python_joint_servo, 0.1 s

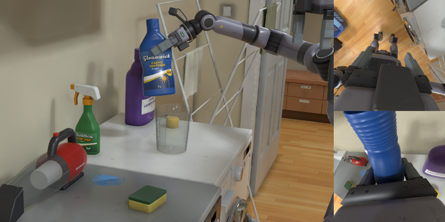R joints 53 97 -38 88 -94 48 25, 487 -638 308, 82 -19 -54, -36 -91 -22, 68. L joints 151 -2 -112 67 -26 99 -118, 341 -24 430, 0 0 -100, 0 -100 0, 94. Torso joints 390. Camera 1307 1073 610, -44 -86 -26, -89 45 4
right.servo_j([0.918, 1.686, -0.662, 1.540, -1.648, 0.838, 0.428])
right.gripper.move(0.068)
left.servo_j([2.640, -0.042, -1.949, 1.164, -0.452, 1.725, -2.065])
left.gripper.move(0.094)
torso.move(0.390)

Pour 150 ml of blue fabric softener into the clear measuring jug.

right.servo_j([0.959, 1.717, -0.635, 1.585, -1.471, 0.895, 0.345])
right.gripper.move(0.058)
left.servo_j([2.642, -0.038, -1.948, 1.170, -0.452, 1.722, -2.064])
